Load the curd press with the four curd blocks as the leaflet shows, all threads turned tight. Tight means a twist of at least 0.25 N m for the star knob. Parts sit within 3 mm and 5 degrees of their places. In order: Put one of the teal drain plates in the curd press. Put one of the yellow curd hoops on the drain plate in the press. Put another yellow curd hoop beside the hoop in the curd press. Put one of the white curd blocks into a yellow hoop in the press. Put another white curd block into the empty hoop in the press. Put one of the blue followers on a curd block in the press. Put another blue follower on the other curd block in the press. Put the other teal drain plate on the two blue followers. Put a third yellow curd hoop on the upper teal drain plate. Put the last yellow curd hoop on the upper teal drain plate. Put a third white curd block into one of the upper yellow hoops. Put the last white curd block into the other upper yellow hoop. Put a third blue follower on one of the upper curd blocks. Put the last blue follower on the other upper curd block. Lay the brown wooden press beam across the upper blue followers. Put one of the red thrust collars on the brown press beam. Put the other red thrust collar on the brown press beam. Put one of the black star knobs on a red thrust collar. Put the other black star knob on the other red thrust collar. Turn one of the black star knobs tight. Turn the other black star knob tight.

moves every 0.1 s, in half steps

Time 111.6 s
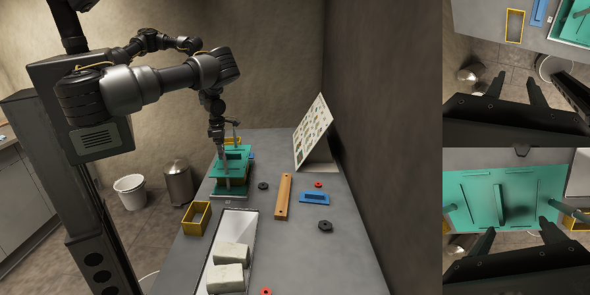C526 R484630495501600500501500400092e498530444 L467596585500600500477500403046e410509595

R396508421499428502500
R408526416498424499500
R425544410498420499500
R446556398497420501500e520560466
R468556388499422502500
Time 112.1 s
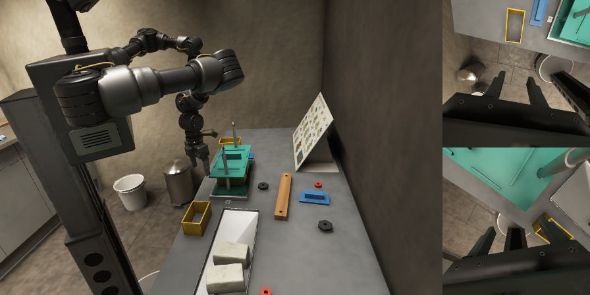C526 R462638473501600500564499423092e501535439 L467596585500600500477500403046e410509595

R482552382499426502500
R489544382499432502500
R491534396500446500500
R492524415500460500500e520540441
R496516442498476499500e515540448
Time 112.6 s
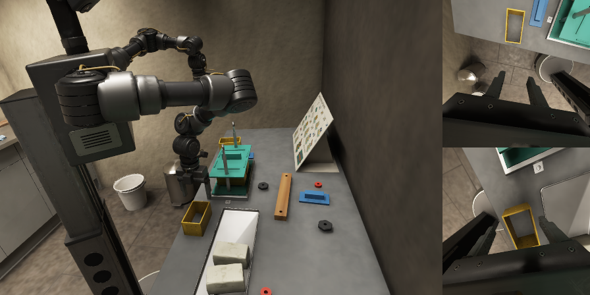C526 R459648445500600500595500468092e508547424 L467596585500600500477500403046e410509595

R497510465498488499500
R497506482500494500500
hold
hold
hold
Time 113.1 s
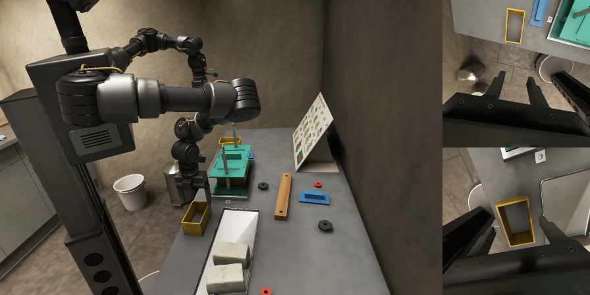C526 R459650440500600500597500474092e509551420 L467596585500600500477500403046e410509595

R498504493e501510492
R497510484e501526477
R496524475499498502500e500542462
R495536471e499546460
R496544480500498500500e494548468
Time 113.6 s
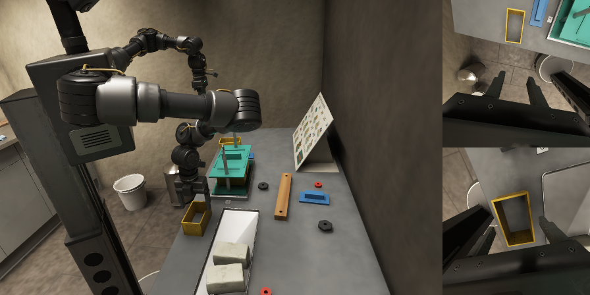C526 R458654436500600500597500475092e509558413 L467596585500600500477500403046e410509595

R498542493e489550471
R500530500e490542473
R500518500e492530478
Re495514490
hold
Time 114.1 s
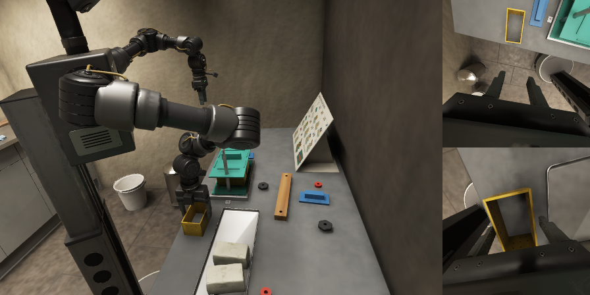C526 R458661435500600500597500475092e507567407 L467596585500600500477500403046e410509595

R500500500
hold
hold
R500500500500500500477
hold
hold
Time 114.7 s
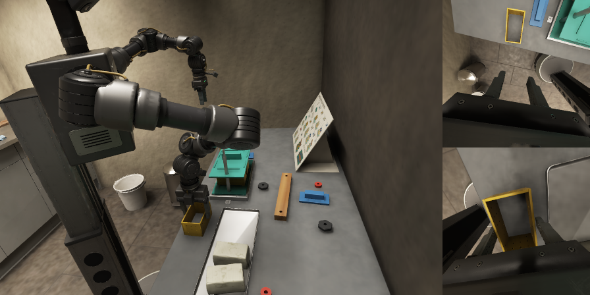C526 R458661435500600500597500475074e507567407 L467596585500600500477500403046e410509595

hold
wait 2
R500496500
R500490500
R500478500
R500460500
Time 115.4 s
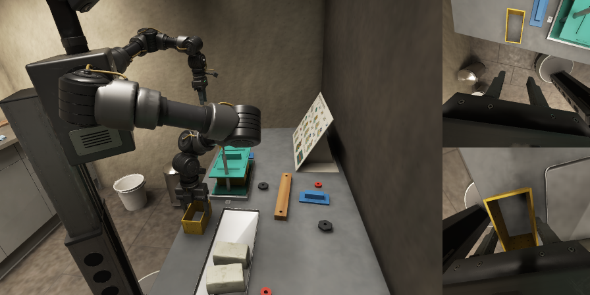C526 R458658435500600500597500475073e508565408 L467596585500600500477500403046e410509595

R501436511500506500500
R501416523500514500500
R504408546498528499500e505410567
R506406570498542499500e499382584
R508412591500554500500e487384582
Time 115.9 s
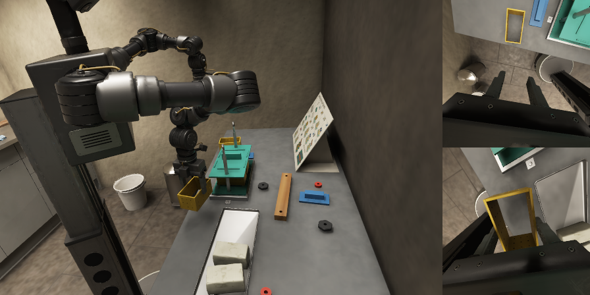C526 R459636446500600500588499453073e509545421 L467596585500600500477500403046e410509595

R508424604500562500500
R507436612500568500500
R508446614500572500500
R514456616502572501500
R528464617502572501500
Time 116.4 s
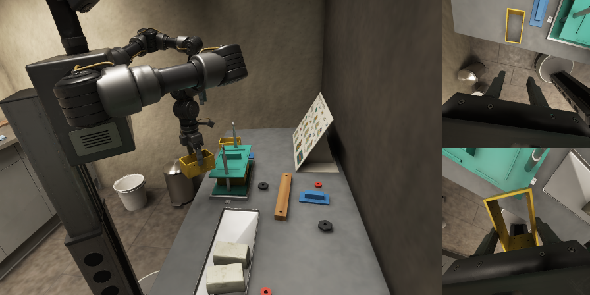C526 R462622476500600499544500410073e503529437 L467596585500600500477500403046e410509595

R553472606500572500500e476474534
R579480585501568498500e482464523
R599484563501562498500e499472502
R608488536503554499500e509490486
R597492513503542499500e513498481
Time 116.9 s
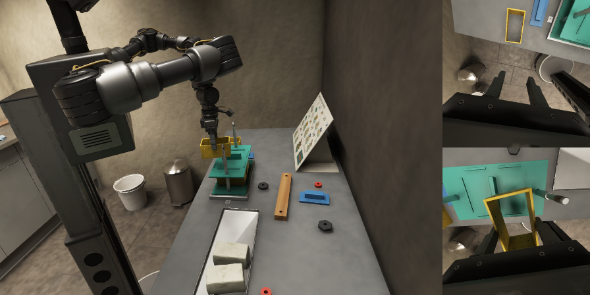C526 R483617494500600500490500401073e500523441 L467596585500600500477500403046e410509595

R580494499501530498500
R554494495500518500500
R531498496500510500500
R516498497
hold
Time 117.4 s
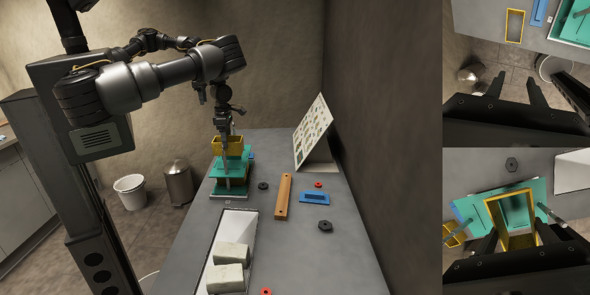C526 R494616493500600500478500403073e502523438 L467596585500600500477500403046e410509595

hold
hold
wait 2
R498504499
R496514499
R496530499
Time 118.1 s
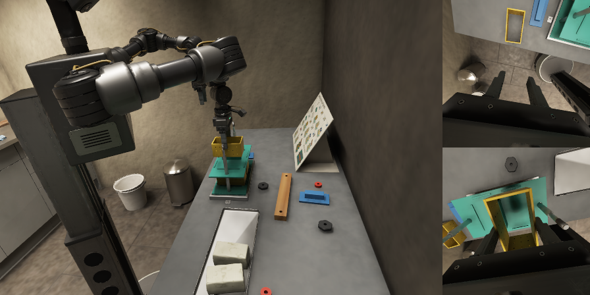C526 R494618493500600500478500402073e502524438 L467596585500600500477500403046e410509595

R496542501
R496550501
R498550499
R501540498
R501528498
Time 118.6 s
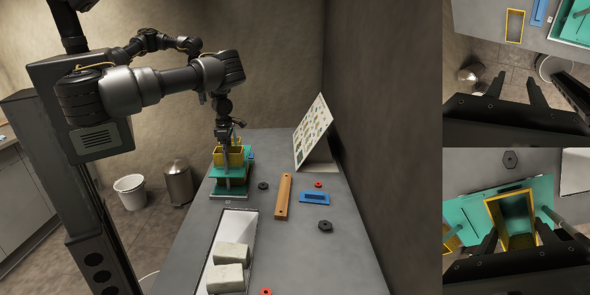C526 R493630493500600500478500402073e501532439 L467596585500600500477500403046e410509595

R500516500
R500508500
hold
hold
hold
R500500500500500500510 L501500498500500500540
